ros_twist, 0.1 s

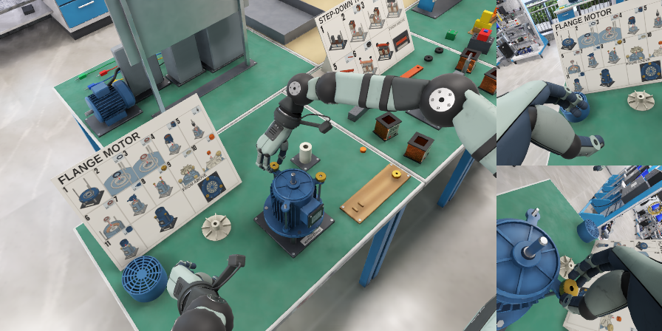R 632 -80 190, 1 -1 -100, 9 100 0, 19, tips 13 24 104, 20 55 105, 5 55 105, -9 34 54. L 503 226 229, 22 -46 -86, -90 -43 0, 38, tips 13 -14 104, 20 -65 106, 5 -65 106, -8 -34 56. Base. Camera 179 297 902, 53 -35 -77, -64 -76 -10

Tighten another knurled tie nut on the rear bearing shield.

right_twist: {linear: {x: 0.008, y: -0.005, z: -0.001}, angular: {x: -0.01, y: 0.00, z: -0.77}}
right_gripper: {position: 0.003}
right_thumb: {thumb_x: 0.000, thumb_y: 0.000, thumb_z: 0.000}
right_index: {index_x: 0.000, index_y: 0.000, index_z: 0.000}
right_middle: {middle_x: 0.000, middle_y: -0.009, middle_z: 0.003}
right_ring: {ring_x: 0.000, ring_y: 0.000, ring_z: 0.000}
left_twist: {linear: {x: 0.000, y: 0.000, z: 0.000}, angular: {x: 0.00, y: 0.00, z: 0.00}}
left_gripper: {position: 0.038}
left_thumb: {thumb_x: 0.000, thumb_y: 0.000, thumb_z: 0.000}
left_index: {index_x: 0.000, index_y: 0.000, index_z: 0.000}
left_middle: {middle_x: 0.000, middle_y: 0.000, middle_z: 0.000}
left_ring: {ring_x: 0.000, ring_y: 0.000, ring_z: 0.000}
cmd_vel: {linear: {x: 0.000, y: 0.000}, angular: {z: 0.00}}
